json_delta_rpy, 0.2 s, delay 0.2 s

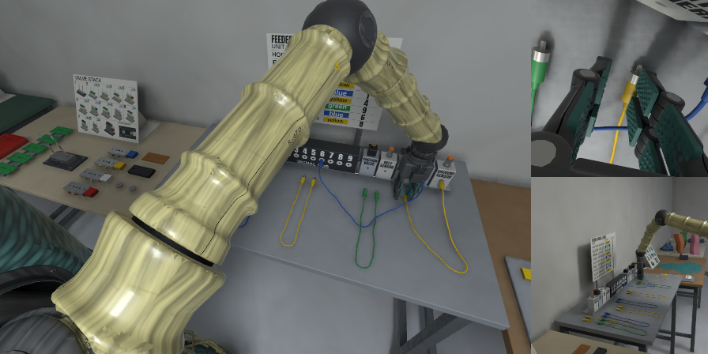R 819 -591 35, 0 1 -100, 13 -99 -1, 27. Base. Camera 114 -407 722, 64 30 -70, 37 -93 -7

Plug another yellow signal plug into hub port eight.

{"arm": {"position": {"x": -5.8, "y": -7.4, "z": -4.6}}}
